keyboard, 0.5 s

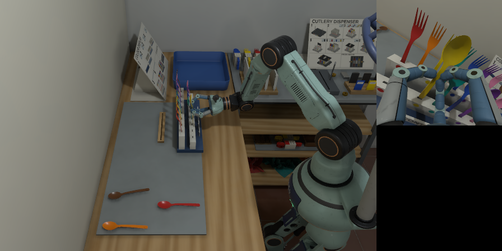R 27 961 1246, -99 13 -10, -10 -2 99, 7, tips 0 -14 132, 8 6 131, -8 6 131. Base. Camera 1973, 1 65 76, 100 -2 0

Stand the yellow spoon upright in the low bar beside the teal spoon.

> a3 f7 s1 x7
